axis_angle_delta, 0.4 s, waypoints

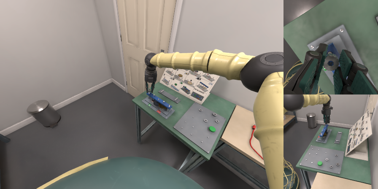R 636 392 114, 0 0 -100, 61 -80 0, 22. Camera 115 52 641, 57 45 -69, 63 -78 0

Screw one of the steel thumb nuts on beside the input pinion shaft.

position: 0.1 0.0 -1.0; gripper: 0.0
